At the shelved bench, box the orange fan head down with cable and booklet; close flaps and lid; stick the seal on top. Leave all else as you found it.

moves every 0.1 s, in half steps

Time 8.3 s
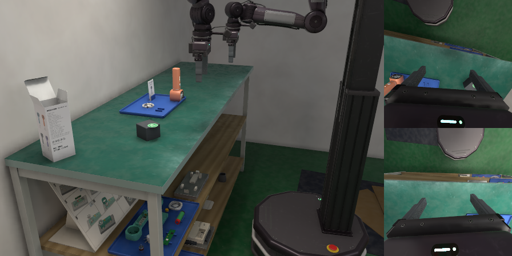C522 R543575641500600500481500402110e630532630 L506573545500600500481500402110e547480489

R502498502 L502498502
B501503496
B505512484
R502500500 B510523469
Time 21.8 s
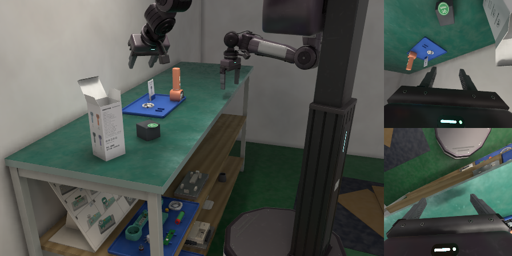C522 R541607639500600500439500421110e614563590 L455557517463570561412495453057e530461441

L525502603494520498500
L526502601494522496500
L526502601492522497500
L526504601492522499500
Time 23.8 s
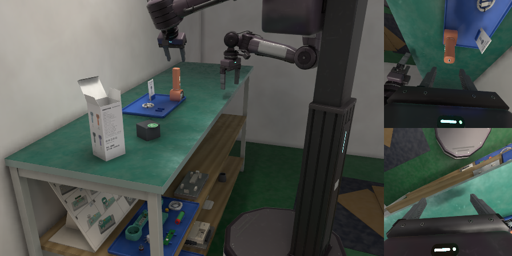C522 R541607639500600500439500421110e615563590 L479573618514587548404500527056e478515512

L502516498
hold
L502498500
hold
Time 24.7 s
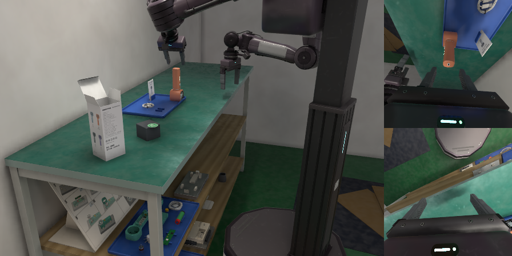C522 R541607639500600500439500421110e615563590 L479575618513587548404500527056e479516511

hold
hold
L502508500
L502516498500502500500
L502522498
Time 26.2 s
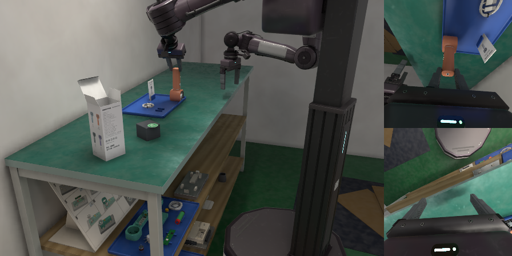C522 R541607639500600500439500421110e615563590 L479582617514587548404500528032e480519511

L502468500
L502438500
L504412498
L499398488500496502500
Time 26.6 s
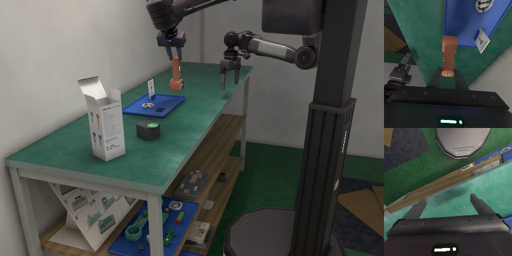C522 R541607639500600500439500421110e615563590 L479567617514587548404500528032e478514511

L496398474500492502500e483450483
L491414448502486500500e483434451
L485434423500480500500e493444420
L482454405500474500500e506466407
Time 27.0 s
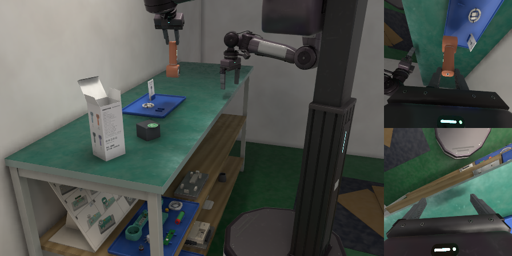C522 R541607639500600500439500421110e615563590 L476552607508587549402500517032e475503500

L481470397500472500500e518480401
L481476395500472500500e528482398
L481476397500470500500e536476400
L481476397500470500500
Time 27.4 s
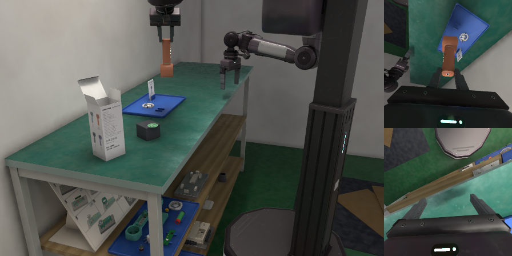C522 R541606639500600500439500421110e615563590 L471545581496587550400500492032e481497477

L481476397500472500500
L481476397500472500500
L481476397500472500500
L481476395500472500500
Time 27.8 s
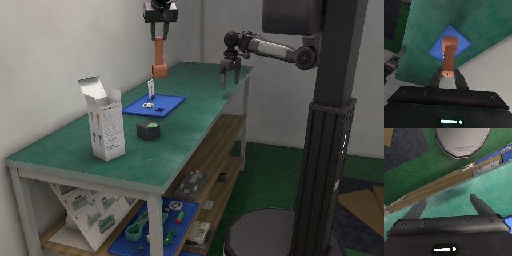C522 R541606639500600500439500421110e615563590 L466541560487587548404500473032e495490457

L481474395500470500500
L481476395498470500500
L481476395498472500500
L481476397500472500500
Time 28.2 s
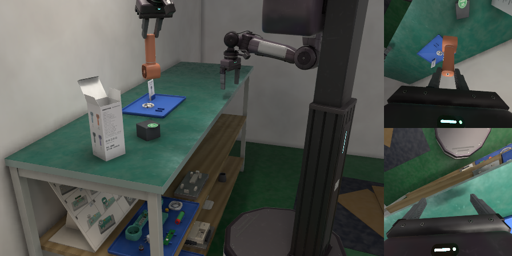C522 R541606639500600500439500421110e614563590 L461536534475587543413500450032e514480443

L481476395500470500500
L479476395500472502500
L477476395500474502500
L469480398500476500500
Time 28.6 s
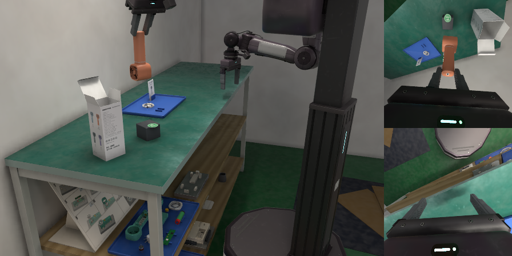C522 R541606639500600500439500421110e614563590 L455531511467587537426500433032e534475437

L458486403500480500500e528496496
L446492409498486500500
L438496416498490500500
L435500426
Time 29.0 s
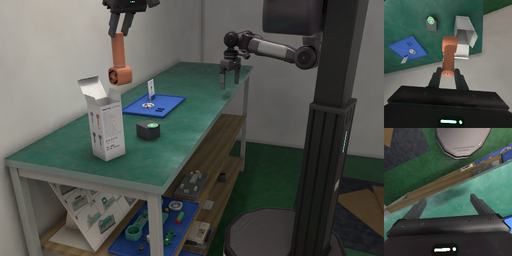C522 R541606639500600500439500421110e614563590 L444530493464587534432500427032e536473437

L438502438500498502500
L455502457
L474498474
L491496491
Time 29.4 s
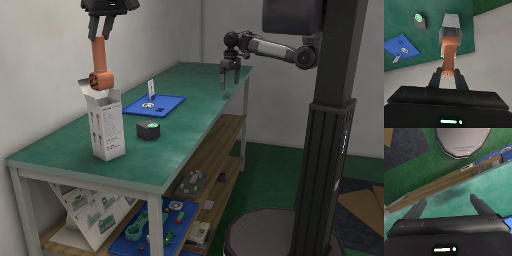C522 R541607639500600500439500421110e614563590 L433531483463587534433500426032e531473438

L502496498
hold
hold
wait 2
L504496502
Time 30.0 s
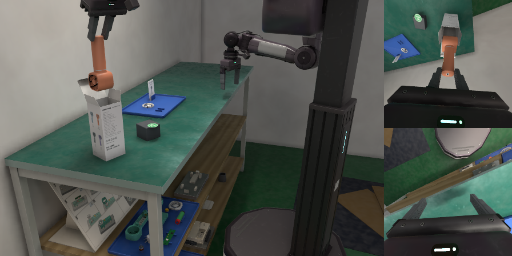C522 R541607639500600500439500421110e614563590 L433531482463587534433500426032e531473438

L504496504
hold
hold
hold
L504508500
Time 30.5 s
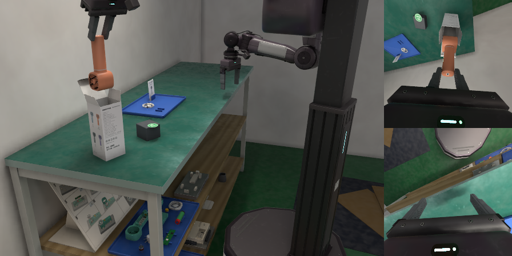C522 R541607639500600500439500421110e614563590 L433531483463587533433500426032e530473438

L506520500
L504538500
L504556500
L504570500
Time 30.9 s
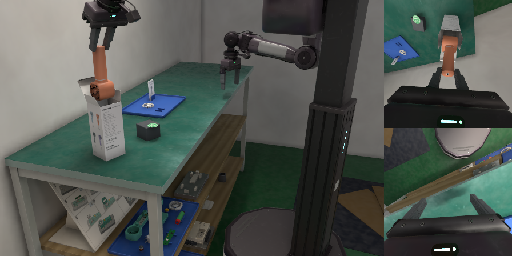C522 R541606639500600500439500421110e614563590 L433540483463587534433500426032e531473438

L504578500
L504582502
L504584502
L504584500
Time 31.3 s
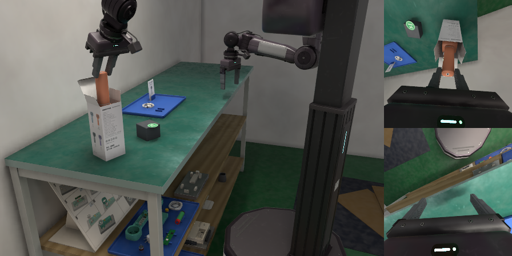C522 R541606639500600500439500421110e614563590 L433559483463587534433500426032e528475438

L504582500
L504574500
L504564502
L504546500e476518508
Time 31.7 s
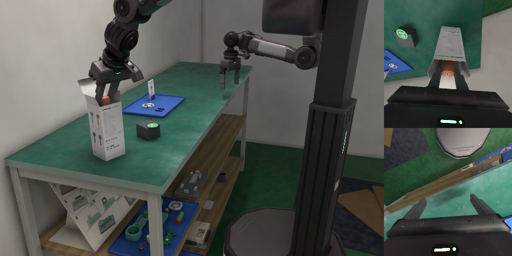C522 R541606639500600500439500421110e614563590 L433574483463587534433500426032e522478440

L504530500500500500510e486516503
L502518500500500500505
L502514500
hold
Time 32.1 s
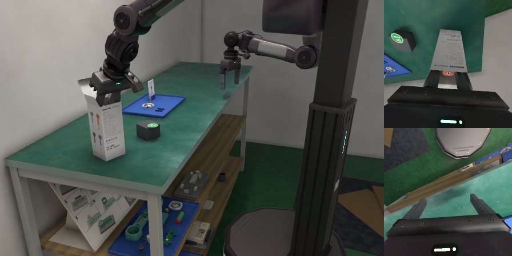C522 R541606639500600500439500421110e615563590 L432581483463587534433500426037e520480440

hold
hold
hold
L504500502
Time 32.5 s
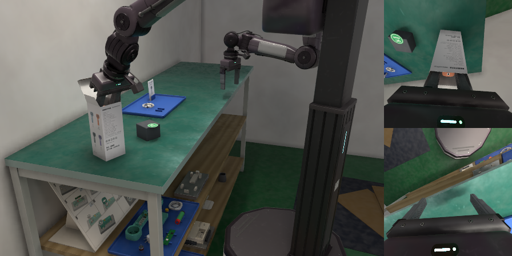C522 R541607639500600500439500421110e615563590 L433582483463587534433500426036e519480440

hold
hold
L504486502
L504468502
L502438500
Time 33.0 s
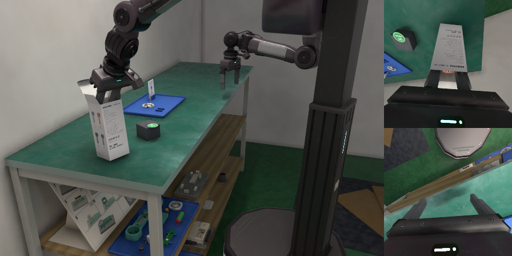C522 R541607639500600500439500421110e615563590 L433578483463587534433500426037e521480440

L502416504
L506416528500506500500
L508430556500514500485
L509464584502520498500
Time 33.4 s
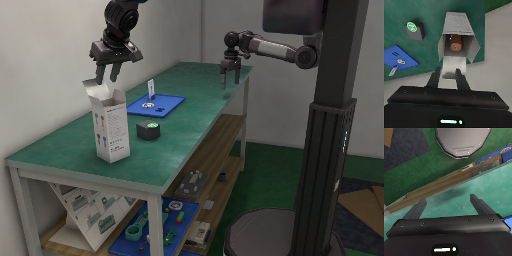C522 R541606639500600500439500421110e615563590 L434561491465587536428500431037e525477439

L511498602502522498500
L513512609500524498500
L515512611502526500500
L515510609502526500500
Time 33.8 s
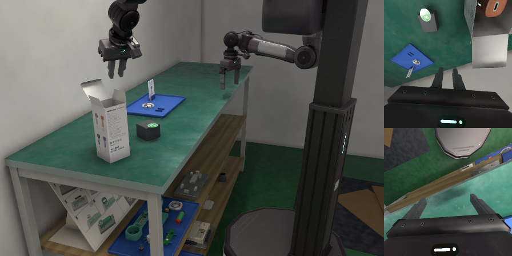C522 R541607639500600500439500421110e615563590 L436564515474587543416502446022e514481443

L515510607502524500500
L515510607502524498500
L515510607502526498500
L515512607500526500500
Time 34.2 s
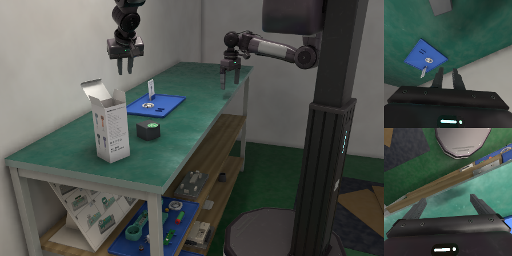C522 R541607639500600500439500421110e615563590 L439567539484586548407504463022e501488451

L515512607500524500500
L515510607502524500500
L515510607502524500500
L515510607502526498500
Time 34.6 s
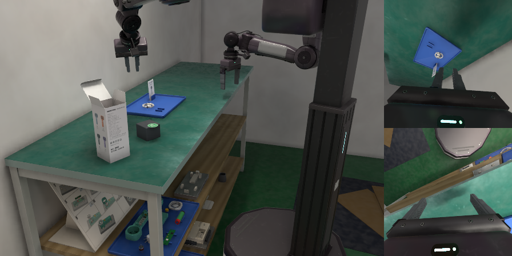C522 R541607639500600500439500421110e615563590 L441570560493586550402504479022e488496465

L515510607502526498500e449524585
L515510607502524500500
L515508605500524500500
L515510605500524500500
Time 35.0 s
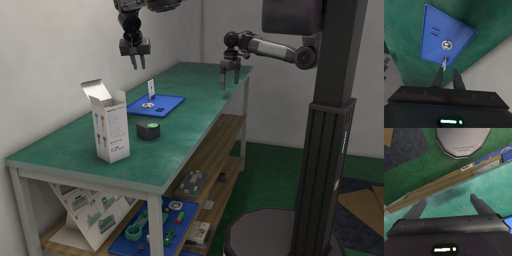C522 R541606639500600500439500421110e615563590 L444572584504586551400506498022e479501484

L515510605502524500500
L515512605502524500500
L515512605502524500500
L514518601502524500500
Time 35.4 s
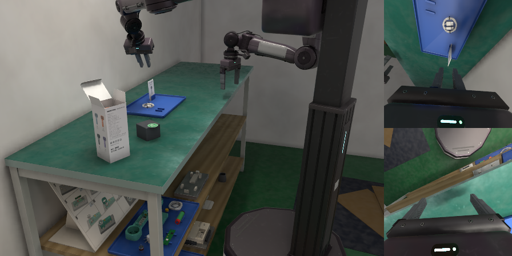C522 R541606639500600500439500421110e615563590 L447576610516585550402507519022e475504509

L514530593502522500500
L510548569502516500500
L509562540500508500500
L505554514
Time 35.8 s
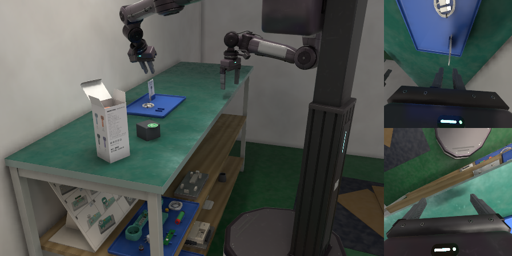C522 R541607639500600500439500421110e615563590 L449588624522585548405507530022e479506532

L502536500500500502500
L502516496
hold
hold
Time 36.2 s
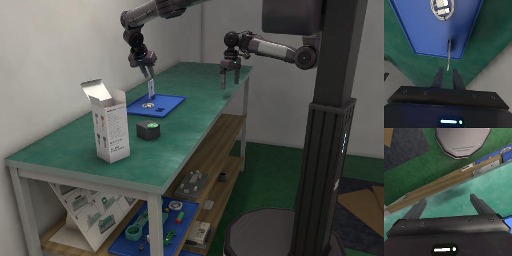C522 R541606639500600500439500421110e615563590 L449591624521585549405507530022e480508534

hold
hold
hold
L504498496
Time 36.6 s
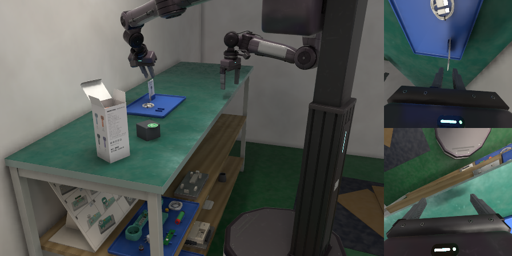C522 R541607639500600500439500421110e615563590 L449591624521585549405507530022e480508534

hold
L504498496
hold
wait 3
L504500498
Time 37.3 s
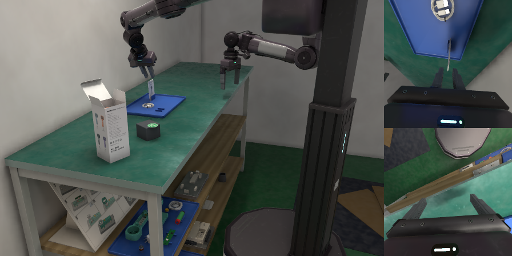C522 R541607639500600500439500421110e615563590 L449591623521585549405507530022e480508534

L504508498
L506520498500502500478
L506524496
L506522496
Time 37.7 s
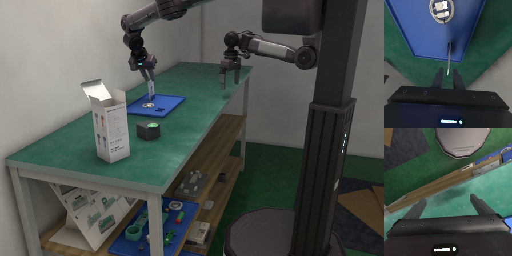C522 R541607639500600500439500421110e615563590 L449595623522585548405507531018e481510535

L506514498
L504504498
hold
hold
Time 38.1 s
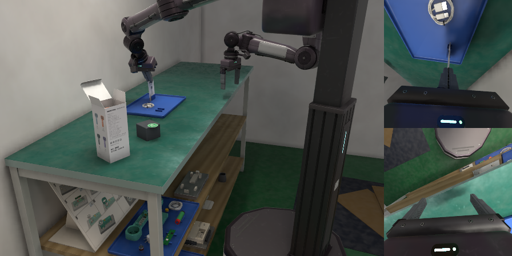C522 R541607639500600500439500421110e615563590 L449597623521585549405507531001e482511536

hold
hold
L504488498
L504472496
L502444494500498500500e483472477
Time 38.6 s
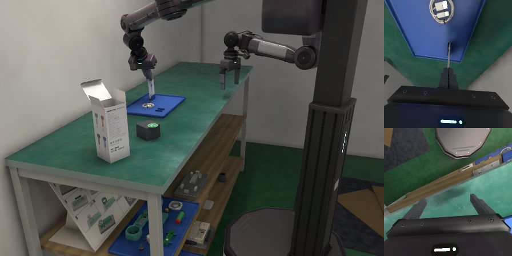C522 R541607639500600500439500421110e615563590 L449593623522585548405507530001e481510535

L503424484500496500500e477468459
L505426456500488500500e477484417
L509440425500480500500
L512454405500476502500
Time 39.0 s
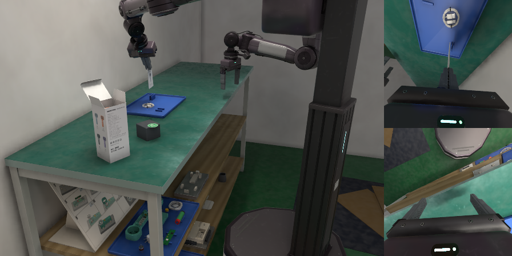C522 R541607639500600500439500421110e615563590 L450578611515585551402506519001e475506515

L516462401500474502500
L518468403500474500500
L518468405500474500500
L518468405500474500500
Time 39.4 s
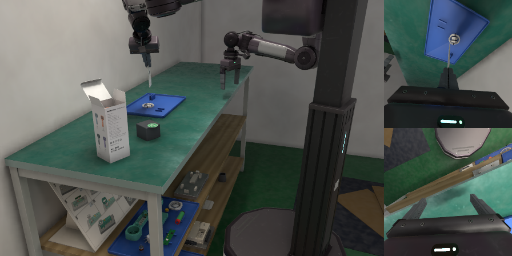C522 R541606639500600500439500421110e615563590 L452572592505585552400505501001e478504487

L518466403498474502500
L516466403498474502500
L516468403500474500500
L516468401500474500500
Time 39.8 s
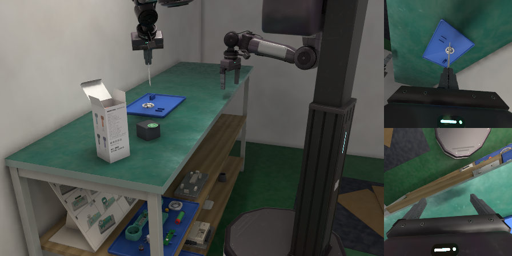C522 R541606639500600500439500421110e615563590 L455564567491585551403504478001e488497465

L516468401500474502500
L516468403500474502500
L516466403498474502500
L516466401498474500500
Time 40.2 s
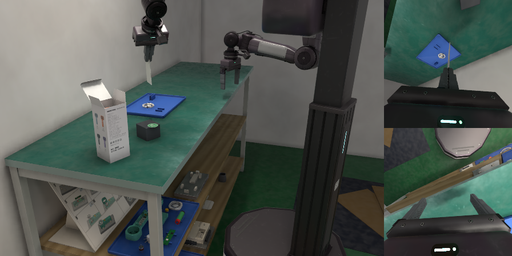C522 R541606639500600500439500421110e615563590 L458557545480585548409502458001e504485448

L516468399500474500500
L516468401500474502500
L516468401498474502500e600464468
L514468399498474502500
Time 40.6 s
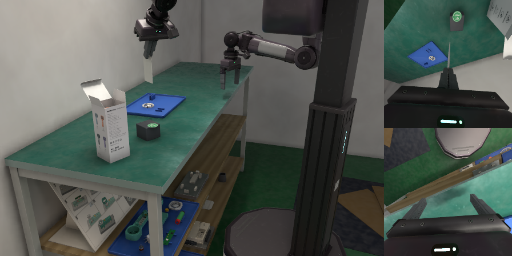C522 R541606639500600500439500421110e614563590 L460551525471585543418501443001e527474439

L508468399500474502500
L495474398500478500500
L480480401500482500500
L458488406500486500500
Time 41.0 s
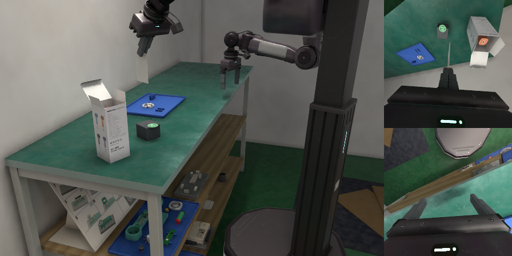C522 R541606639500600500439500421110e614563590 L457545500463585537430501429001e546469437

L442494414498490500500
L437500428
L438502442
L455502461500500502500
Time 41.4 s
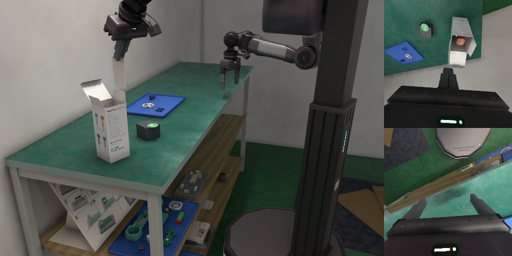C522 R541607639500600500439500421110e614563590 L443545485462585536432501427001e541468437

L475500478
L491498491
hold
hold
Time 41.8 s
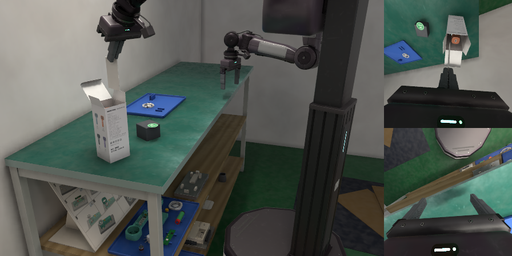C522 R541606639500600500439500421110e615563590 L441546483461585536432500427001e539468437

L504498500
L504500500
L504510500
L504522500
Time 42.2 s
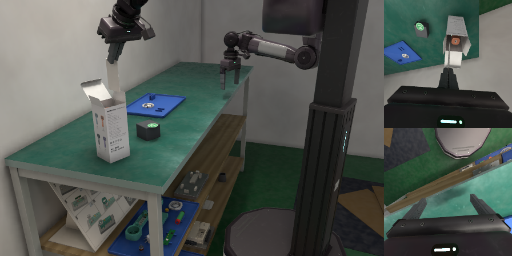C522 R541606639500600500439500421110e614563590 L441547483461585536432500427001e539469437

L504542502
L504558502
L504566500
L502566498e478518499
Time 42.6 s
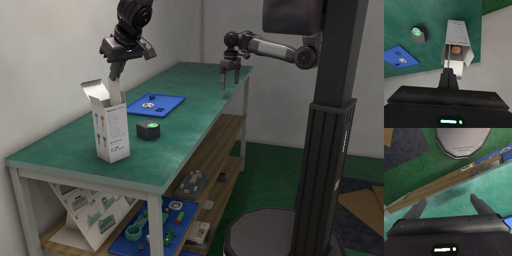C522 R541607639500600500439500421110e614563590 L441559483461585536432500426001e535471437

L502562498e478520499
L500556496
L500548498
L502542500500500500510
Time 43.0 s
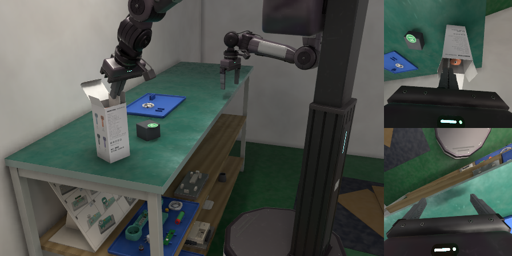C522 R541606639500600500439500421110e614563590 L440573483461585536432500427001e530474438

L504534500500500500507
L504526500
L504512500
L504502500
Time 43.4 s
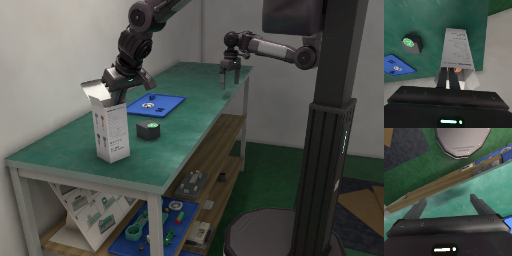C522 R541606639500600500439500421110e614563590 L441578482461585536432500427006e528476438

hold
hold
hold
hold
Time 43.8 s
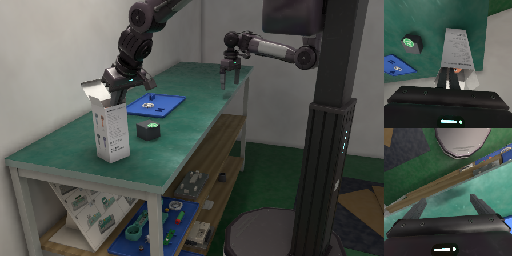C522 R541607639500600500439500421110e614563590 L441578482461585536432500427006e528476438

hold
hold
L502498504
hold
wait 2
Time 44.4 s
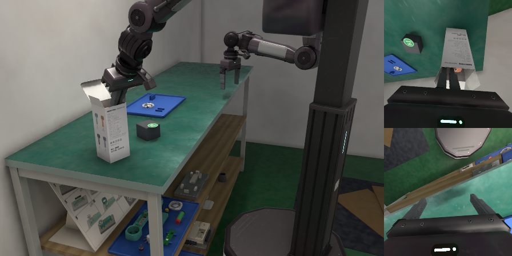C522 R541606639500600500439500421110e614563590 L441578483461585536432500427006e527476438

L502484502
L502466502
L504440502
L505424510498500500500
